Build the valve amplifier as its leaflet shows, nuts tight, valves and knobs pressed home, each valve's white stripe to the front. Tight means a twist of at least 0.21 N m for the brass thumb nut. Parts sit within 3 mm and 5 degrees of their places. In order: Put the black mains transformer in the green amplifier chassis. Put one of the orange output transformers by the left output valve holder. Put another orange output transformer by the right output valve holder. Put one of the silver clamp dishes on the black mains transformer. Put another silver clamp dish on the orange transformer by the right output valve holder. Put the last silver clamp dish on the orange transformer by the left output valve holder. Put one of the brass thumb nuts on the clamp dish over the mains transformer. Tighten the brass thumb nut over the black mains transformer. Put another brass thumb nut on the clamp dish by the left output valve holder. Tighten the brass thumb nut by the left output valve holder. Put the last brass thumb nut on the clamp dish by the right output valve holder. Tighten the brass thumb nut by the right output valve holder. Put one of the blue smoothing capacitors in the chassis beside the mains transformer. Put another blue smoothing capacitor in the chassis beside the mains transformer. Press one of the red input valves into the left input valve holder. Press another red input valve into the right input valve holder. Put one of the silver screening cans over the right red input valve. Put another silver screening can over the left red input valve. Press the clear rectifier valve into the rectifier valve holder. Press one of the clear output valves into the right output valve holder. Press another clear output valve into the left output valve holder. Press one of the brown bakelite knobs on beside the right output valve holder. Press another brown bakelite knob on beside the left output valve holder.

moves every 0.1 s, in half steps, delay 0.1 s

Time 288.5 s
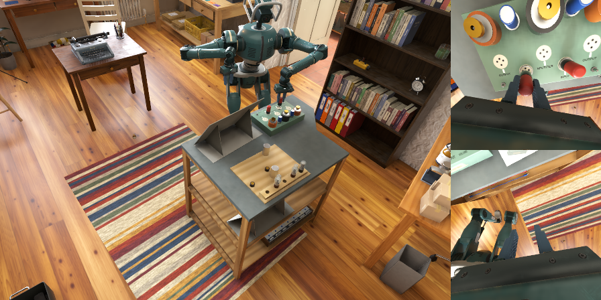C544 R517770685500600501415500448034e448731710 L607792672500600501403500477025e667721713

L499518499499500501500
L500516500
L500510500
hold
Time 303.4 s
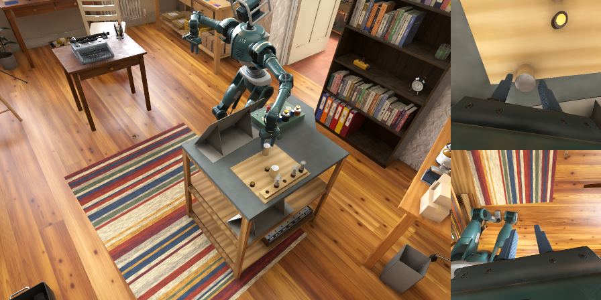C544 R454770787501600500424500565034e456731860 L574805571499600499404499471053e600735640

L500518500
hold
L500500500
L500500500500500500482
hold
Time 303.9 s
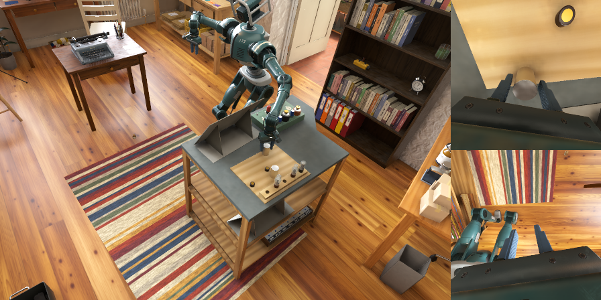C544 R454770787501600500424500565034e456731860 L574809571499600499404499471053e599735640

hold
hold
hold
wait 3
L500482500501498501500
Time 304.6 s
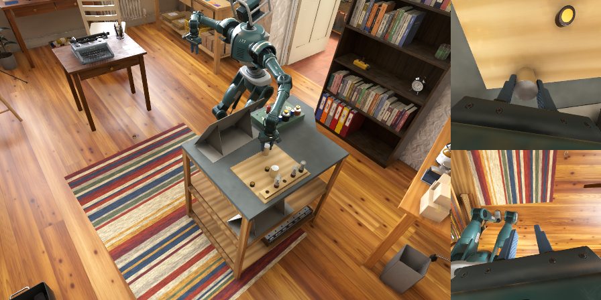C544 R454770787501600500424500565034e456731860 L574809571499600499404499471040e599735640

L501464501503496500500
L503462500501496499500
L503472500
L500484500
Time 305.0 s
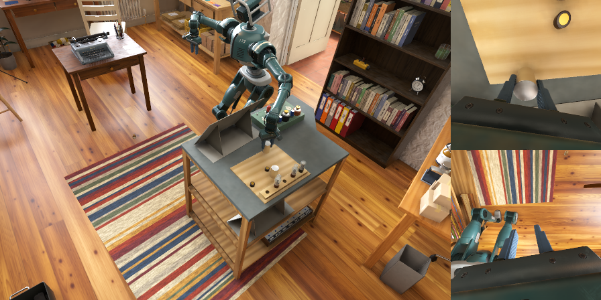C544 R454770787501600500424500565034e456731860 L574802571499600500405499469040e600734640

hold
hold
hold
B499500501
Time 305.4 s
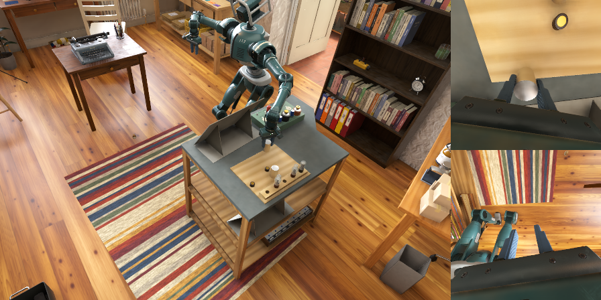C544 R454770787501600500424500565034e456731860 L574801571499600500405499469040e601734640

B491500510
B476499525
B461498540
B451498549
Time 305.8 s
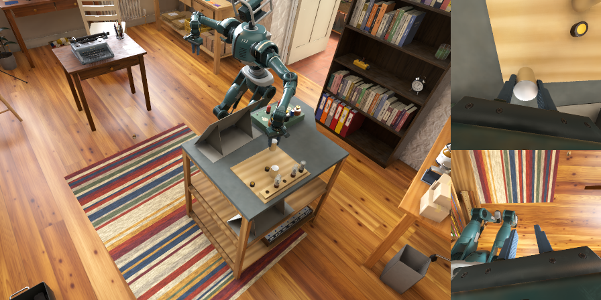C544 R458770785501600501421501561034e456731859 L589801575500600500407500464040e608734644

B450498551
B456498545
B467498533
B483499517
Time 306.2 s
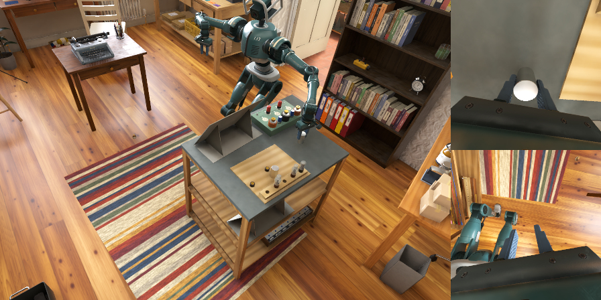C544 R474769783501600501413500549034e461731855 L634801594499600500413499451040e643734665

hold
L497502497
hold
hold
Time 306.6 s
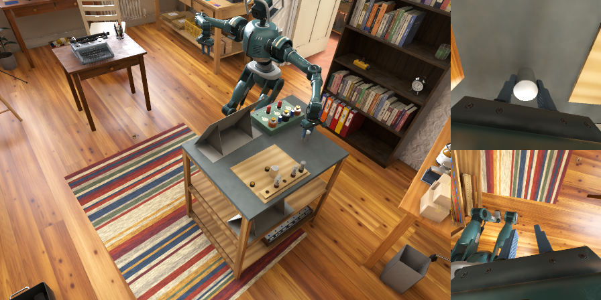C544 R476770783501600501412500547034e462731855 L638801596500600500413499450040e650734670

hold
hold
hold
L500468500
L497436503
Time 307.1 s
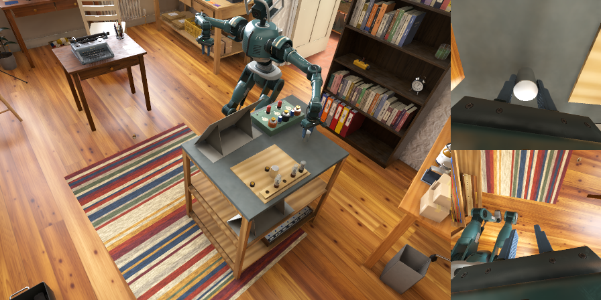C544 R476770783501600501412500547034e462731855 L638801596499600500413499450040e650734670

L484418518
L469418534
L452436551
L435456566
